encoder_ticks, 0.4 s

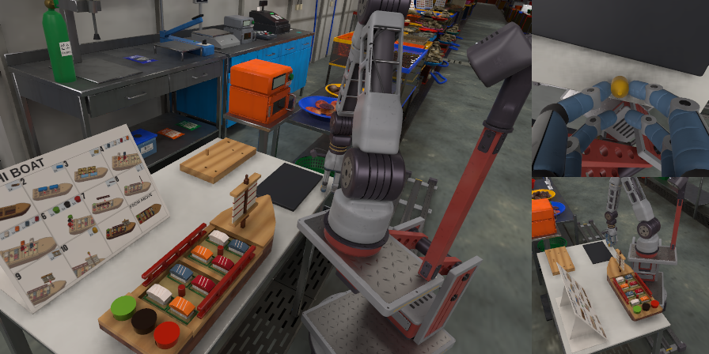R joints 120 27 144 -1 10 16, 114 -284 839, 0 0 -100, -70 -71 0, 16, tips 18 -16 147, 18 16 146, -18 12 145, -18 -12 145. Torso joints 413. Base. Camera 915 474 1507, -48 -71 -52, -85 51 10
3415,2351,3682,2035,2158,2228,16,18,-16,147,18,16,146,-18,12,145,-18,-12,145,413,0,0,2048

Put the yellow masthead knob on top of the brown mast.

3390,2262,3687,2040,2241,2217,0,18,1,139,18,-9,135,-18,-7,137,-18,7,137,413,0,0,2048
